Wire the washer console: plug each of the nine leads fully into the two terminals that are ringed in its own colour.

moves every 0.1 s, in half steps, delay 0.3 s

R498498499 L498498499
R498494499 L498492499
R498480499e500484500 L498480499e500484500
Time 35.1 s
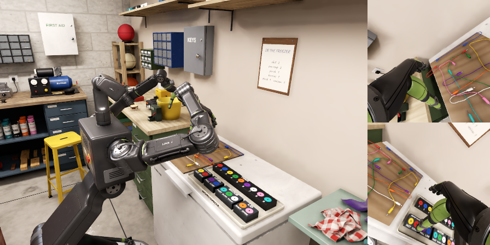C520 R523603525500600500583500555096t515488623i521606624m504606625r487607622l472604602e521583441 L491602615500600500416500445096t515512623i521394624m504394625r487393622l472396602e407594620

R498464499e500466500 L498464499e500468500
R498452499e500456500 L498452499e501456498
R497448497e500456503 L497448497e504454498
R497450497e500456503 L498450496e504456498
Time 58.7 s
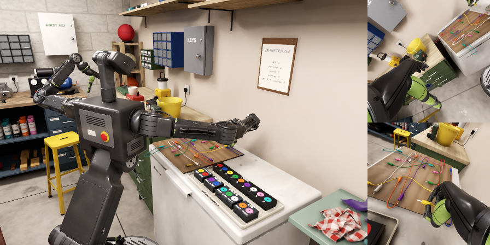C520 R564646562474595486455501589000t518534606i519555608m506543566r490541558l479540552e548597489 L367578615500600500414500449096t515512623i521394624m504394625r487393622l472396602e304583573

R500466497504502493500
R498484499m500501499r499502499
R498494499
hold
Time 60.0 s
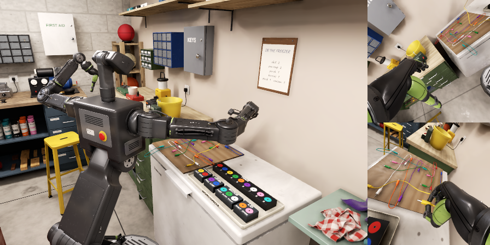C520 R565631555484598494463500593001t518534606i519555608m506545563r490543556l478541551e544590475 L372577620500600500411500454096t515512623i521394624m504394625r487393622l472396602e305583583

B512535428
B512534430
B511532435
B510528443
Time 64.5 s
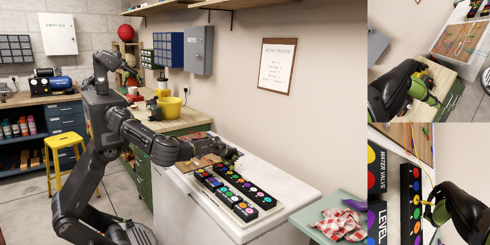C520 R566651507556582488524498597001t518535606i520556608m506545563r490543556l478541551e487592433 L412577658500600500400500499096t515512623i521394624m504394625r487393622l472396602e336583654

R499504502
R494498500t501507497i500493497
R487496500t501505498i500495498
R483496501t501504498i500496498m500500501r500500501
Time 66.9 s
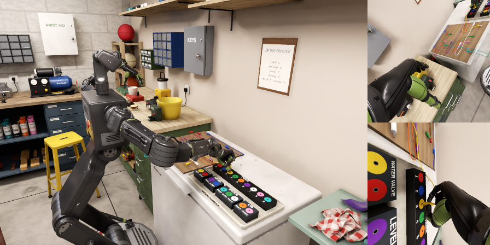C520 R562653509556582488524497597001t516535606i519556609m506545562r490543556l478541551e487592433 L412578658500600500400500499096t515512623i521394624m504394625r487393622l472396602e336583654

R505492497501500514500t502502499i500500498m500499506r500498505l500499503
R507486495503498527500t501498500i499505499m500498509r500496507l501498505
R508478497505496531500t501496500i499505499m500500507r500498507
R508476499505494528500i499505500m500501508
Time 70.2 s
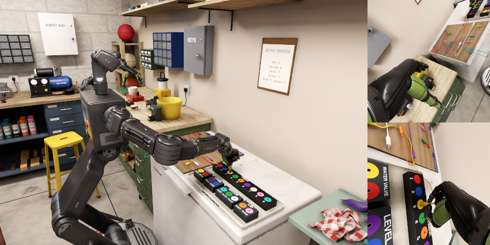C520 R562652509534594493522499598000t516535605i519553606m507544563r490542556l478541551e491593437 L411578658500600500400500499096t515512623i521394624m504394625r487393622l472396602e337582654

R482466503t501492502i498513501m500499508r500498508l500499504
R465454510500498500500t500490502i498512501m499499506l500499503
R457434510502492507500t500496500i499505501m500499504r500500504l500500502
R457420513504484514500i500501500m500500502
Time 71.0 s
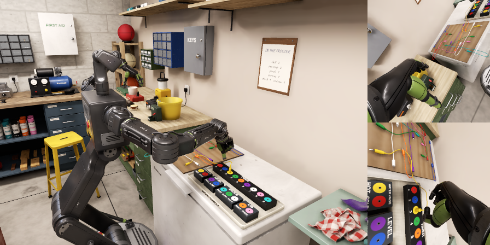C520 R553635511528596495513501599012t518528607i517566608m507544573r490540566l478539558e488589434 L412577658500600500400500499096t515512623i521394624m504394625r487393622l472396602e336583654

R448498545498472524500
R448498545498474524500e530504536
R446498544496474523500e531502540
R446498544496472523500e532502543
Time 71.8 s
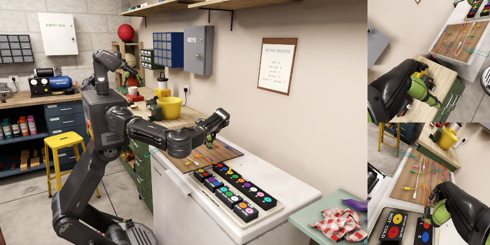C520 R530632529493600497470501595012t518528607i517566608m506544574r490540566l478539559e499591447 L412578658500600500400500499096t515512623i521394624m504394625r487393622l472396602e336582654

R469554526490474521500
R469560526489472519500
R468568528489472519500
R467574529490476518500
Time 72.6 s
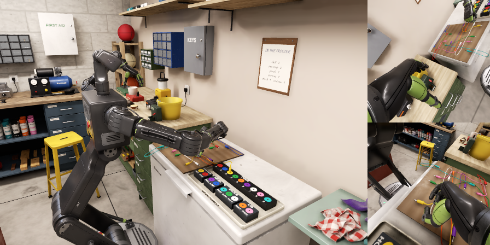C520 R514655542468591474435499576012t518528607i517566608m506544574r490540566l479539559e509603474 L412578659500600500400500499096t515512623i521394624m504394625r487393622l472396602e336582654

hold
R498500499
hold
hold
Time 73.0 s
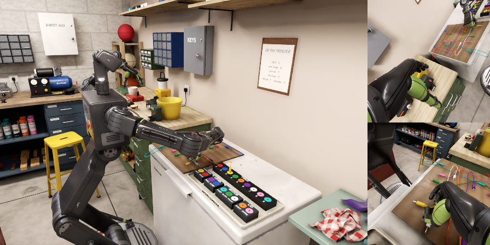C520 R511662545468591472434500575012t518528607i517566608m506544574r490540566l479539559e509606479 L412578658500600500400500499096t515512623i521394624m504394625r487393622l472396602e336583654

R498498499
hold
R495502493
R492506491
R489510488500498500500
R488512487
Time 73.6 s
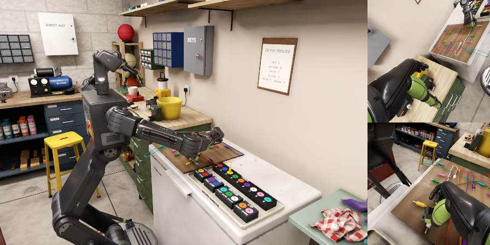C520 R511663545468591472434500575012t518528607i517566608m506544574r490540566l479539559e509607478 L412578658500600500400500499096t515512623i521394624m504394625r487393622l472396602e336583654

R488514487
R491516489
R495516493
R497514495
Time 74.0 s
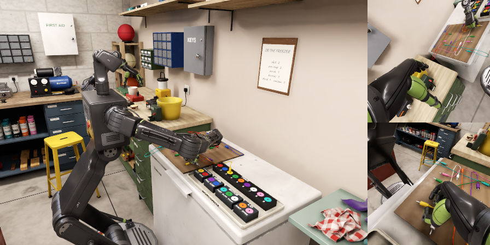C520 R508665543468591472433500574012t518528607i517566608m506544574r490540566l479539559e509608476 L412578658500600500400500499096t515512623i521394624m504394625r487393622l472396602e336583654

R497510497
R497510497
hold
Rt498500501
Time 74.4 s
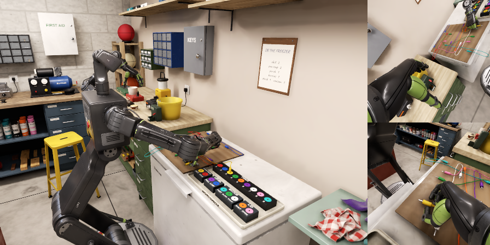C520 R508668542468591472433499574011t518528606i518566608m506544574r490540566l479539559e508609475 L412578658500600500400500499096t515512623i521394624m504394625r487393622l472396602e336583654

hold
hold
R500510494i499500501
hold
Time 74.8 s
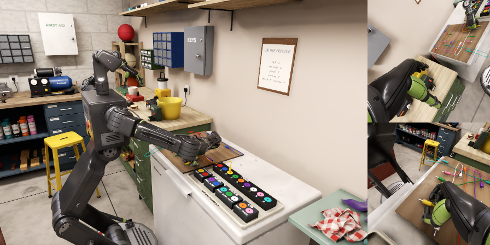C520 R507668542469591472433499574011t518528606i518566607m506544574r490540566l479539559e508609476 L412578658500600500400500499096t515512623i521394624m504394625r487393622l472396602e336583654

Rt497500501
hold
R501506496t499505501i500496501
R501498496
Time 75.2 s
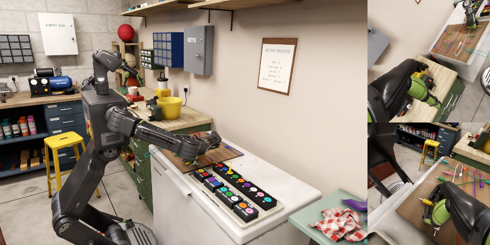C520 R507668542469591472433499574011t518528606i517566607m507544574r490540566l479539559e508609476 L412578658500600500400500499096t515512623i521394624m504394625r487393622l472396602e336583654

R500496497i501495500
R500496497t500502500i501495500
Ri501495500
Rt500497500i500495500
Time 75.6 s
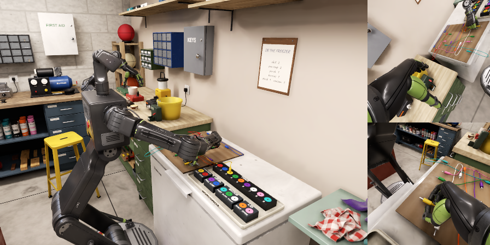C520 R508668542469591472433500574006t518532607i518562608m507544574r490540566l479539559e508609476 L412578658500600500400500499096t515512623i521394624m504394625r487393622l472396602e336583654

Ri500497500
Rt500502498i500498498r500500499
Rt501507497i501495497m500500497r500500497l500500498
Rt501509496i502493496
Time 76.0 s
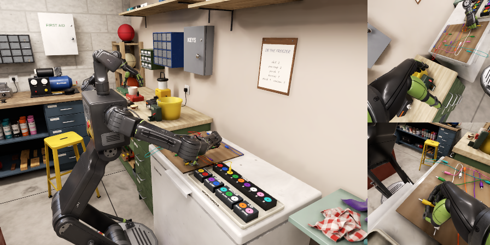C520 R508667542468591472433500574004t517532607i518557608m507544574r490540566l479539559e508609475 L412578658500600500400500499096t515512623i521394624m504394625r487393622l472396602e336583654

Rt501508497m500500497r500500497l501500497
Rm500500497r500500497
Ri501493496m500500497r500500497l501501498
R500486497t501508497i500492496m500500497r500500497l500500498
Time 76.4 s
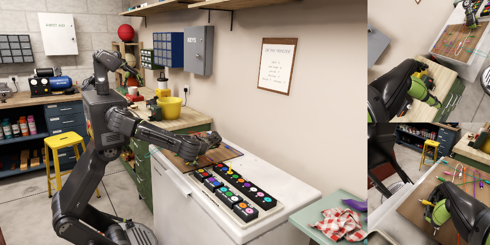C520 R508667542468591472433500574001t518534605i519556607m507544571r490540564l479539557e508609475 L412578658500600500400500499096t515512623i521394624m504394625r487393622l472396602e336583654

R500464497501500498500m500500497r500500497l500500498
R505442491508498491500
R511432481516498482500m500500497r500501497l500501498e498460453
R516432472522498477500
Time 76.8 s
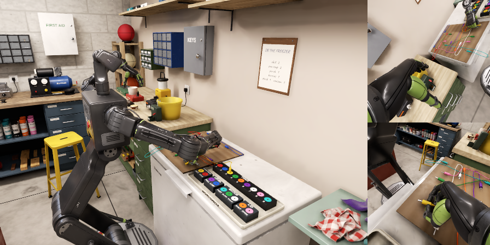C520 R508665542468591472433500574000t517535606i519556608m507544568r490540560l479540555e508609475 L412578658500600500400500499096t515512623i521394624m504394625r487393622l472396602e336583654

R516440469524498476500
R516446472524498476500m500501498r499501499l500501499
R518448473524498476500
R516448472522498474500
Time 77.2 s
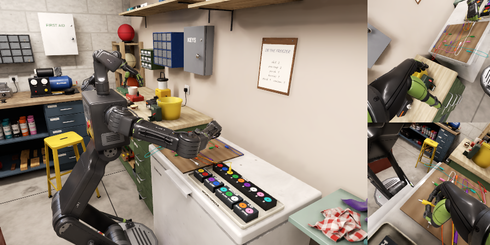C520 R511652538482597484432500573000t517535606i519556608m507544565r490541557l479540552e507601466 L412578658500600500400500499096t515512623i521394624m504394625r487393622l472396602e336583654

R516448472522498474500r500502499l500501499
R518450470524496476500
R519456469524496476500
R523468464524498476500
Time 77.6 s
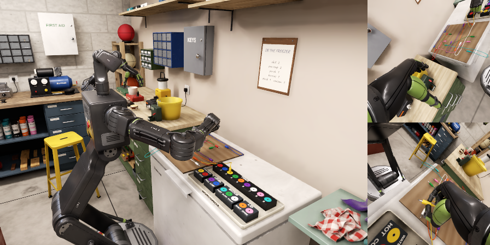C520 R516641533502600501431501572001t517535606i519556608m507545563r490541557l478541552e502596453 L412578658500600500400500499096t515512623i521394624m504394625r487393622l472396602e336583654

R527480460524498476500
R528498458524498476500
R527514463525498474500
R523534467524498476500
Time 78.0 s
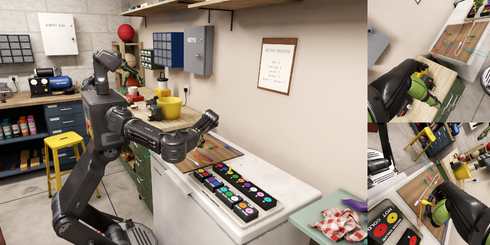C520 R521632527520596519430501571001t517535606i519556608m507545563r490543556l478542551e495592441 L412578658500600500400500499096t515512623i521394624m504394625r487393622l472396602e336583654

R518556473521498479500
R513562479514498483500
R510554485
R505538491
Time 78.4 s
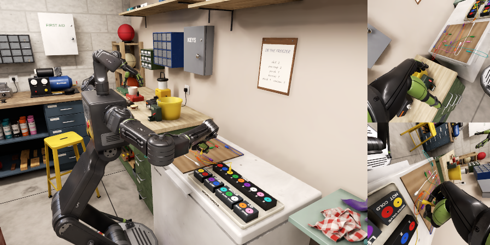C520 R527637520537586536429501570001t517535606i519556608m507545563r490543556l478542551e484589431 L412577658500600500400500499096t515512623i521394624m504394625r487393622l472396602e336583654

R503522497
R501512498
hold
R498500499
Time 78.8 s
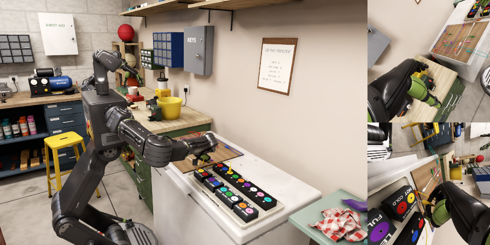C520 R529648518541582540428502570001t517535606i519556608m507545563r490543556l478542551e482589429 L412577658500600500400500499096t515512623i521394624m504394625r487393622l472396602e336583654

hold
hold
hold
R495502490
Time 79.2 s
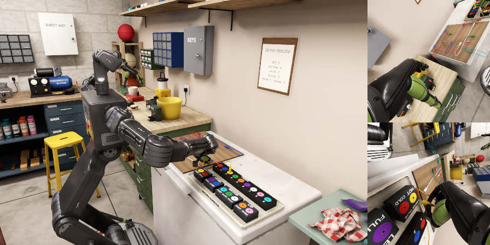C520 R530649517541582540428502570001t517535606i519556608m507545563r490543556l478542551e482590429 L412577658500600500400500499096t515512623i521394624m504394625r487393622l472396602e336583654

R492508485
R492510488
R495510496
R499508504
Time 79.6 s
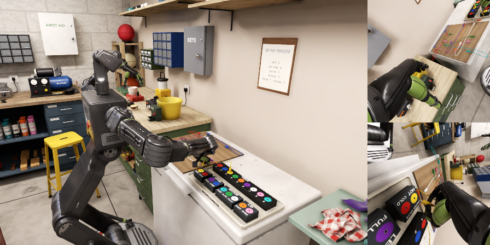C520 R529649516541582540428502570001t517535606i519556608m507545563r490543556l478542551e482590429 L412578658500600500400500499096t515512623i521394624m504394625r487393622l472396602e336583654

R501508508
R501508508
R500508506
R499504502
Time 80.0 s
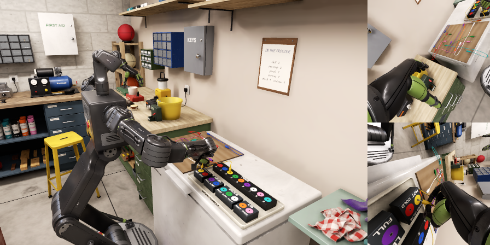C520 R528652516541582540428502570001t517535606i519556608m507545563r490543556l478542551e481589428 L412577658500600500400500499096t515512623i521394624m504394625r487393622l472396602e336583654

R495500496
R492496491
R488496487
R487498484
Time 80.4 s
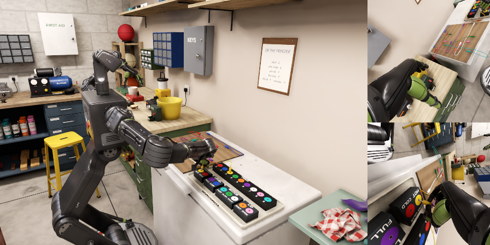C520 R528653517541582540428502570001t517535606i519556608m507545563r490543556l478542551e482590429 L412577658500600500400500499096t515512623i521394624m504394625r487393622l472396602e336583654

R489500485
R492502488
R495502490
hold
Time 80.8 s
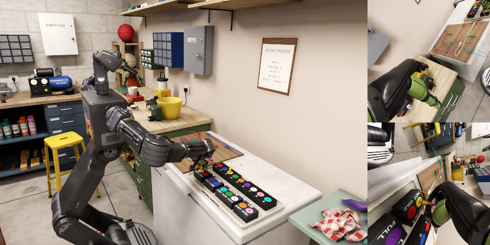C520 R526652514541582540428502570001t517535606i518556608m507545563r490543556l478542551e480588427 L412578658500600500400500499096t515512623i521394624m504394625r487393622l472396602e336583654

R500502497
hold
hold
R500504494t502512494i503488493
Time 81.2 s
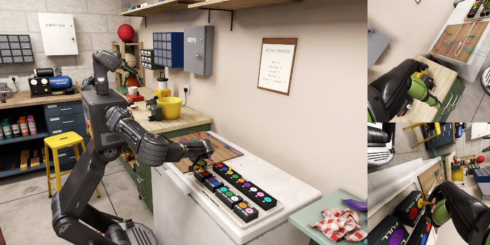C520 R525652513541582540428502570001t517535606i518556608m507545563r490543556l478542551e478587426 L412578658500600500400500499096t515512623i521394624m504394625r487393622l472396602e336583654

Rt502513493i503487492
R500506494500500500500
R501510496
R501512496
R501510498
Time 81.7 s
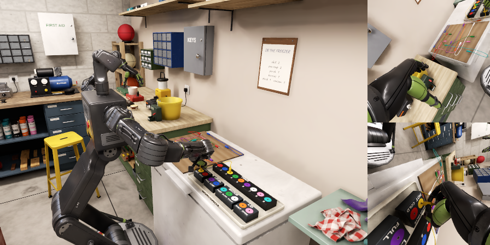C520 R525653513541582540428502570001t517535606i518556609m507545563r490543556l478542551e478587426 L412578658500600500400500499096t515512623i521394624m504394625r487393622l472396602e336583654

hold
hold
R501502498t502513494
R500498500499500502500t502509496i502491494m500500502r500499502l500499501
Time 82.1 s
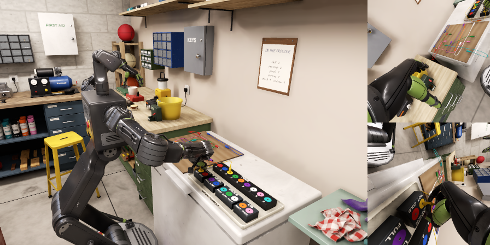C520 R525654513541582540428502570001t517535606i518556609m507545563r490543556l478542551e478587426 L412578658500600500400500499096t515512623i521394624m504394625r487393622l472396602e336583654

R503492503491502511500t501503498i501499497m500499506r500499504l501498505
R505484507485504521500t501498500i500505499m500497509r500497507l501497506
R508476507482504524500t500497500i499506499m500499509r500498508l501498506
R506474505480504523500m499501508r500499505l500499504
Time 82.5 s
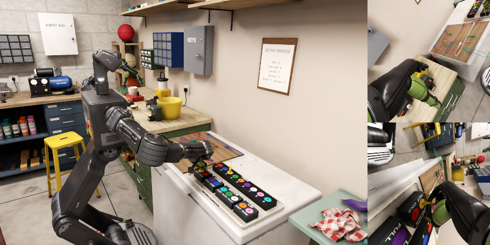C520 R525654513541582540428502570001t517535606i518556609m507545563r490543556l478542551e478587426 L412578658500600500400500499096t515512623i521394624m504394625r487393622l472396602e336583654

R503484505487504515500m499502506r500500502
Ri500500501m500501502r500500501l500500502
Ri500499500m500500499r500500501
R500498497
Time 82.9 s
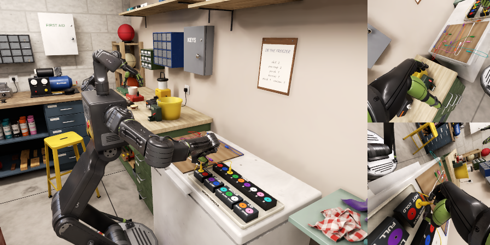C520 R526650513527592528430499571005t517532606i518562608m506543574r490540565l479539558e484591430 L412577658500600500400500499096t515512623i521394624m504394625r487393622l472396602e336583654

hold
hold
Rt500505500i500495500
R498498499
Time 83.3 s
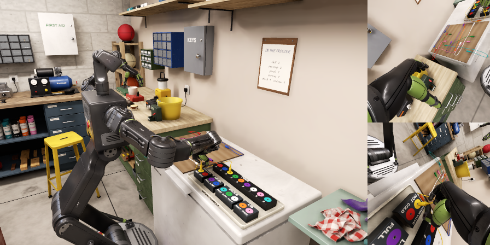C520 R526649514525593525431499572006t517532606i518562608m506544575r490540566l478539560e485592431 L412577658500600500400500499096t515512623i521394624m504394625r487393622l472396602e336583654

R498498496i501495500
R498500496i501495500
Ri501495500
R500502500t500501500i500495499
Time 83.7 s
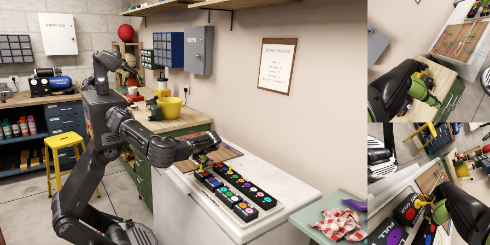C520 R526649514525593525431499572000t517536606i518558608m506543574r490540566l478539560e485591431 L412578658500600500400500499096t515512623i521394624m504394625r487393622l472396602e336583654

R500504500t500496500i500495499
R498512499t501502499i501496498m500500499l501500499
R498520499t501509495i502491494m500500497r500500497l501500497
R501526498t502516492i503488492m500500497
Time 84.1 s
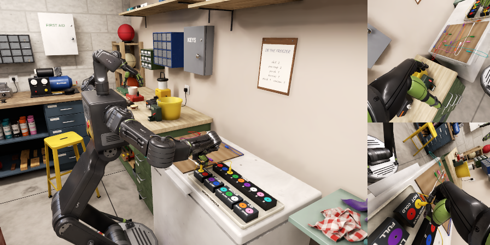C520 R526650513525593526431499572000t517537606i519554608m506543574r490540566l478539560e484591431 L412577658500600500400500499096t515512623i521394624m504394625r487393622l472396602e336583654

R500532497t502516491i502487491m500500497r500500497l501500497
R500536497t503516492i503486492m500500497r500500497l501500497
R503534500m500500497
R503534500495498503500m500500497r500500497l500500498
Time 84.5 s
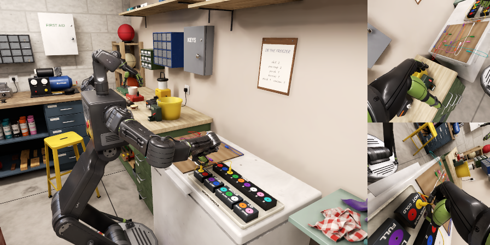C520 R525651513526593526431499572000t517535605i519553606m506544571r490540563l479539557e485592431 L411577658500600500400500499096t515512623i521394624m504394625r487393622l472396602e336582654

R501536498493498505500m500500497r500500497l500500498
R501538498
R501538498496500505500m500500497r500501498l500501498
hold
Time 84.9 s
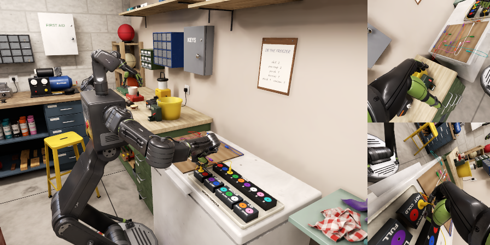C520 R525652513526593525431500572000t516535605i519554606m506544568r490540560l479539554e485592431 L411577658500600500400500499096t515512623i521394624m504394625r487393622l472396602e336582654

Rm500500497r500501498
R503536500499498502500
Rm500501498r499501499l500501499
hold
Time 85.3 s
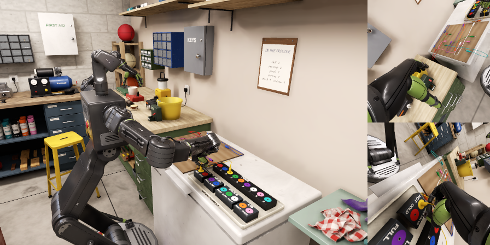C520 R525653513525594523431500573000t516536604i519554606m506544565r490540558l479540552e485592432 L411578658500600500400500499096t515512623i521394624m504394625r487393622l472396602e337582654

hold
Rt503515494r500502499l500501499
R503524500t503513495i502488495m500499501r500501500l500501500
R503502500t502505499i501497499m500499505r500500503l501499502
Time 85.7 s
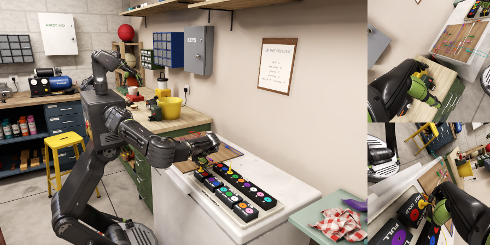C520 R525653513525594523431501572000t516536604i519554605m506545563r490541557l478541551e485593432 L411577658500600500400500499096t515512623i521394624m504394625r487393622l472396602e337583654

R504486498t502496503i499508502m500498510r500498508l501498506
R504476498t501492502i498512502m500500508l500498504
R492466493t500491502i498512501m500500506r500500504l500499503
R478462483i499506500r500500502l500500502
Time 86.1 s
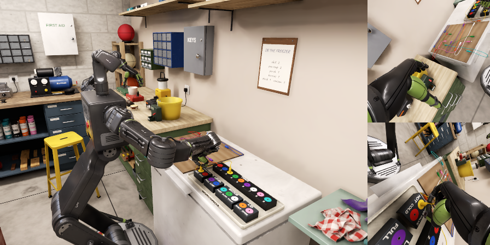C520 R525652513524594522431501572000t517536605i520554606m506544566r490542558l478541552e485592432 L412578658500600500400500499096t515512623i521394624m504394625r487393622l472396602e337583654

R467446480497500503500t499499500m500500502r500500502
R465424483493502508500t500500499m500500501l500500502
R464422508490502512500i500499500r500500502
R465442549486502517500l501500501
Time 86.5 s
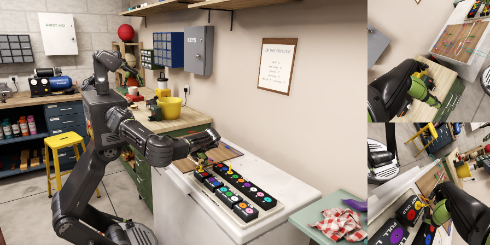C520 R523645510524594522431500572012t518528607i518566608m506544574r490541564l478539557e483590430 L412577658500600500400500499096t515512623i521394624m504394625r487393622l472396602e336583654

R466472582485502521500l501500501
R469498597485502521500
R469516600484502518500e570532581
R469528597486502517500e562528585
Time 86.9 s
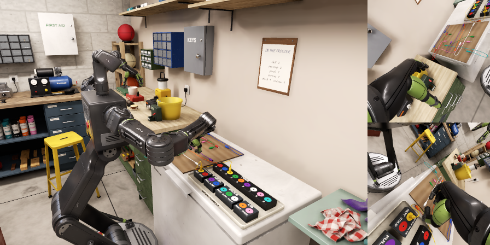C520 R514631515515598514432500573011t518528606i518566608m506544574r490540566l479539559e484589431 L411577658500600500400500499096t515512623i521394624m504394625r487393622l472396602e336583654

R469532594487502515500e553528588
R467534593488502516500
R468534592487502518500
R468536592487502518500
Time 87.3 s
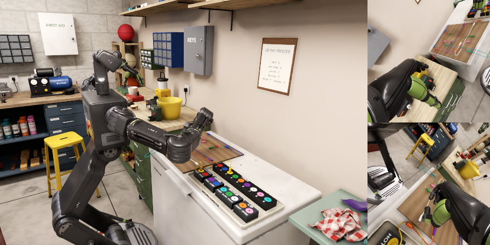C520 R507635537501600502433499574011t518528606i518565608m506544574r490541566l479539559e499596448 L412578658500600500400500499096t515512623i521394624m504394625r487393622l472396602e336583654

R468536592487502515500
R470536590487502515500
R468538589488502516500e507520602
R470544587491502513500
